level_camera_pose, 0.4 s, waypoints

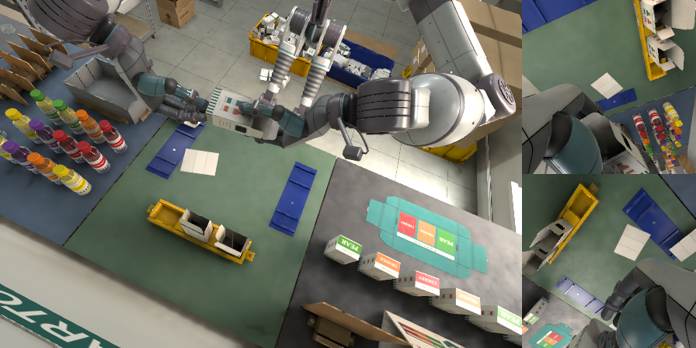R -80 410 360, 96 17 -22, -14 98 14, 17, tips 22 39 153, 30 76 154, 6 77 154. L 20 395 336, -97 -4 24, 0 -99 -16, 38, tips 22 -28 153, 30 -86 154, 6 -88 154. Base. Camera 711, 11 88 46, 99 -12 0
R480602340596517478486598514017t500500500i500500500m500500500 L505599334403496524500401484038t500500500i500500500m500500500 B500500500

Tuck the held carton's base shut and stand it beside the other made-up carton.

R482602340597497474506599511018t500499500 L505599334403496524500401484023t499493499i500505499m500503500
